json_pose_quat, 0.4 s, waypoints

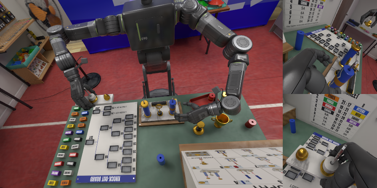R 449 -325 1114, 0 30 -95, 100 0 0, 50, tips 15 14 125, 21 79 125, 5 79 125, -13 79 122, -28 78 109. L 483 117 1002, -60 -62 -50, -71 70 0, 65, tips 15 -7 124, 23 -87 125, 6 -87 125, -10 -40 66, -21 -39 59. Base. Camera 828 28 1641, -59 -15 -80, -1 98 -18
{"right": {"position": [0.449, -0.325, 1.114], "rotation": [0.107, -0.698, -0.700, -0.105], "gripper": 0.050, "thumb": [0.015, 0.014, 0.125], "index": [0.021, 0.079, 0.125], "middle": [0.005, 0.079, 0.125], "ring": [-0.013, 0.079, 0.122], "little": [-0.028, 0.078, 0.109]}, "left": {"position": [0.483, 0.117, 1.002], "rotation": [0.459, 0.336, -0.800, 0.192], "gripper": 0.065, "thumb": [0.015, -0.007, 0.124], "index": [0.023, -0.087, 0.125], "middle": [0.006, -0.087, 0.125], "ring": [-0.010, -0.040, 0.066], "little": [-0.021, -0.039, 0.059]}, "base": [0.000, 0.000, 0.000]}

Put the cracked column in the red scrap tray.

{"right": {"position": [0.449, -0.325, 1.116], "rotation": [0.107, -0.698, -0.700, -0.106], "gripper": 0.035, "thumb": [0.017, 0.057, 0.110], "index": [0.020, 0.056, 0.120], "middle": [0.005, 0.067, 0.123], "ring": [-0.012, 0.074, 0.121], "little": [-0.028, 0.074, 0.109]}, "left": {"position": [0.457, 0.092, 0.982], "rotation": [0.461, 0.335, -0.799, 0.194], "gripper": 0.050, "thumb": [0.015, -0.014, 0.124], "index": [0.023, -0.078, 0.125], "middle": [0.006, -0.078, 0.125], "little": [-0.021, -0.038, 0.059]}}
